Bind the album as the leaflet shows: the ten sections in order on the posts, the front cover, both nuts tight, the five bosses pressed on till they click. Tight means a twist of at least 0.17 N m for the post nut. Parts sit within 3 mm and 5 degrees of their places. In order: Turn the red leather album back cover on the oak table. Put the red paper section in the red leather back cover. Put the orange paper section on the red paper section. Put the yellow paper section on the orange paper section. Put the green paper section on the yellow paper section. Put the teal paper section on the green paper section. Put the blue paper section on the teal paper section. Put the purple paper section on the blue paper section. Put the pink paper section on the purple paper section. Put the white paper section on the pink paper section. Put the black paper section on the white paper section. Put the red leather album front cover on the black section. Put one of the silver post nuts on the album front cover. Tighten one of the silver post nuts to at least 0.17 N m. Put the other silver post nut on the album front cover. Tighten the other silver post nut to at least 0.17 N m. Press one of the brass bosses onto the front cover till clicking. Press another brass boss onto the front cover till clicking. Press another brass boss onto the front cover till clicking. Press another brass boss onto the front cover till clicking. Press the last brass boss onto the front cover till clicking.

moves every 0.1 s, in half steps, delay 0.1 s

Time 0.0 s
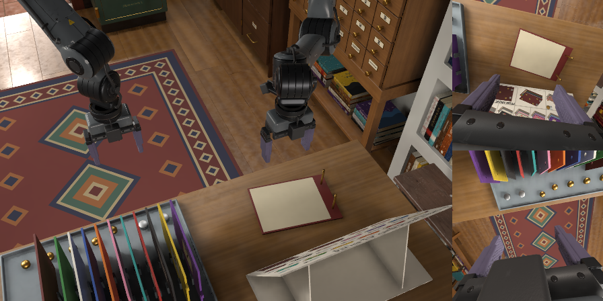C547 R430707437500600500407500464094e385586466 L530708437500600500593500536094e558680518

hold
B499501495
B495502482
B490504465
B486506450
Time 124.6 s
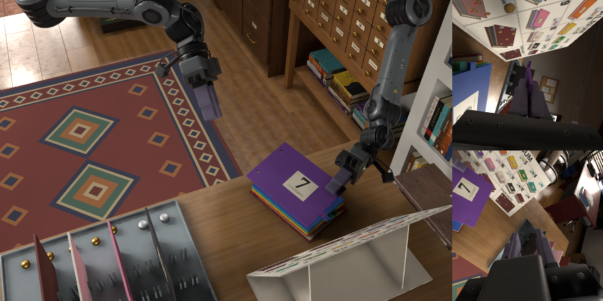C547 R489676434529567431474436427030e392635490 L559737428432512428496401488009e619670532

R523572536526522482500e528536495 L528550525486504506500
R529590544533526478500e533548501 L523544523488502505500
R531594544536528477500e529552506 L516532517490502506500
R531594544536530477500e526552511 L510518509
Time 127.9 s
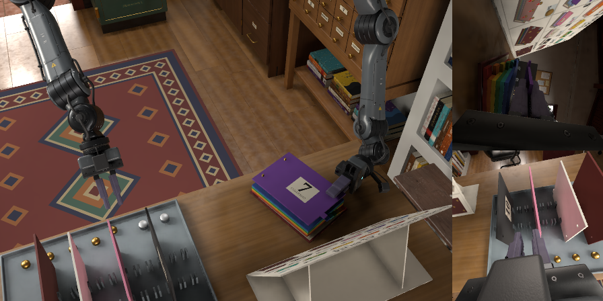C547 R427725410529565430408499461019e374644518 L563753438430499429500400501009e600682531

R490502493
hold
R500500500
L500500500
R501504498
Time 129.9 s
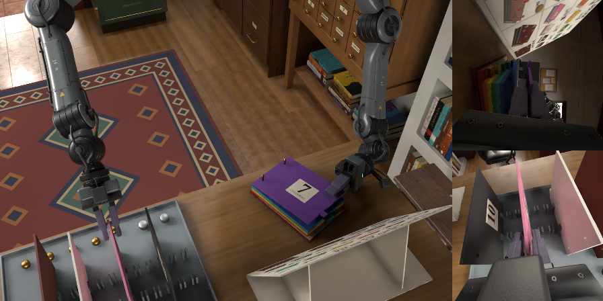C547 R427738398528564428407500464019e386653509 L563753438430500429490401509009e602682532

hold
hold
hold
hold
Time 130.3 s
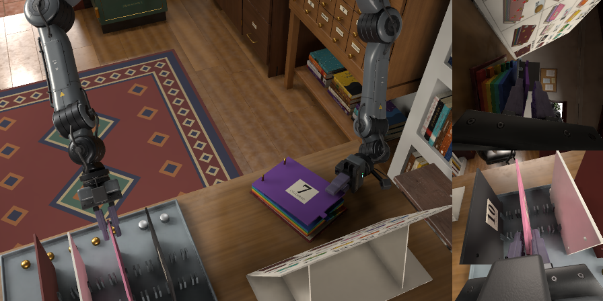C547 R427738398528564428407500464010e386653509 L563752438430500429490401509026e602681532

hold
hold
R500498500 L501500502
R500488500 L506500508
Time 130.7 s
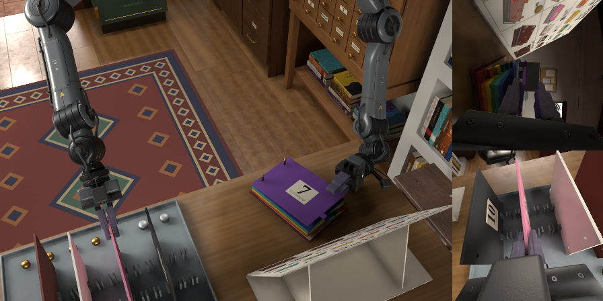C547 R427738398528564428407500464009e386653509 L563752438430500429490401509028e602682532

R501474498 L514500516
R501450498 L526500526
R500430500 L536500535
R500412500 L537498537
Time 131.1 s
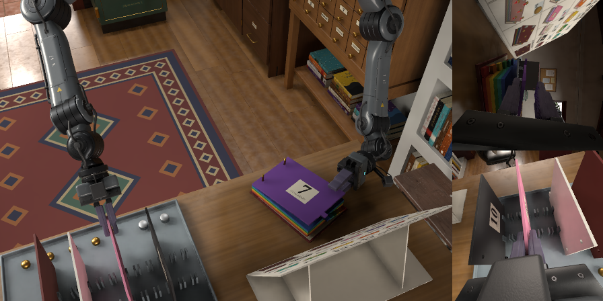C547 R427732398528564429407500464009e383651510 L566752441430500429491401509028e604681534

R501398498 L536492535
R501390498e467448507 L526472524502498501500
R504390499e472448505 L512452510504498499500
R518400503498494506500 L491432487509498498500
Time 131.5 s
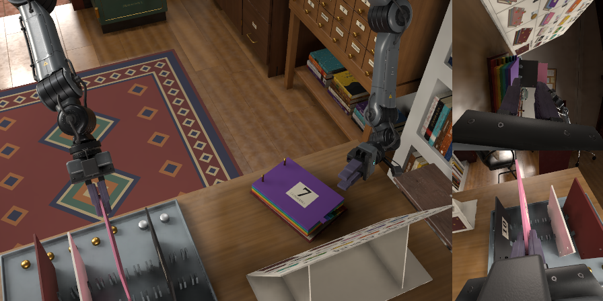C547 R427711398527564429407500464009e376641512 L573750448430501428490401508028e613678541

R537416508495488511500 L475420470515496498500
R568438515490478522500 L467414462520494495500e569430492
R595458525487470532500 L463416461522496494500e559432483
R608468528484466533500 L461420456524494494500e543442481
